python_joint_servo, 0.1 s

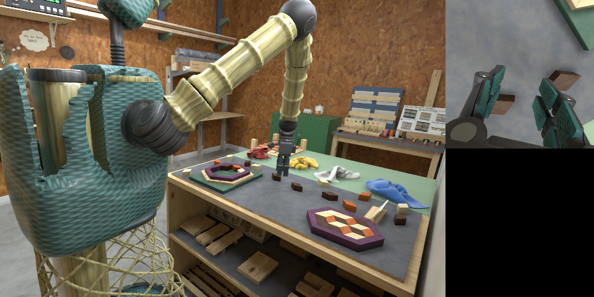R joints 137 22 14 109 -43 -38 85, 705 -258 97, -1 0 -100, 80 60 -1, 54. Torso joints 595. Base. Camera -304 -841 508, 69 68 -27, 71 -70 4
arm.servo_j([2.385, 0.382, 0.240, 1.906, -0.756, -0.668, 1.489])
arm.gripper.move(0.054)
torso.move(0.595)
base.move(0.000, 0.000, 0.000)

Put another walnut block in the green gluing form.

arm.servo_j([2.379, 0.399, 0.178, 1.847, -0.703, -0.674, 1.587])
